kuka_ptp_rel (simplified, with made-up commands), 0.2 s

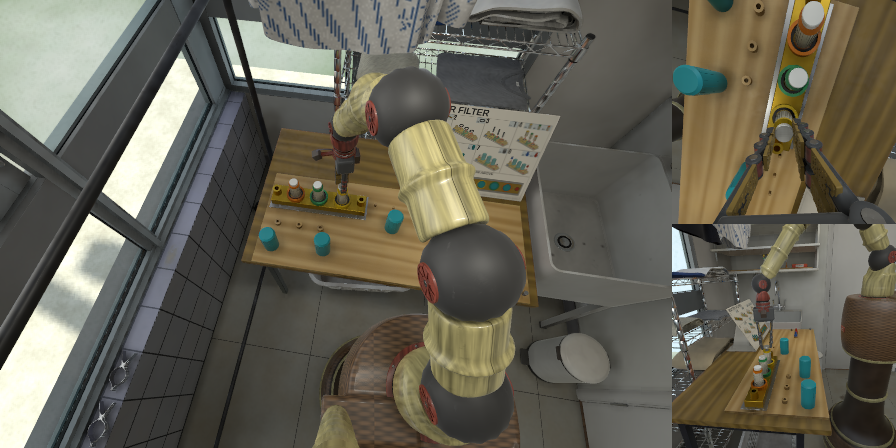R joints -18 37 33 74 0 36 98, 640 202 156, 0 0 -100, 98 17 0, 27. Torso joints 400. Base. Camera 43 198 1070, 44 2 -90, 5 -100 0

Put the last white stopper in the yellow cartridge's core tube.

PTP_REL {A1 -0.01, A2 0.27, A3 0.03, A4 -0.15, A5 0.00, A6 -0.15, A7 0.00}
GRIP(1.4)
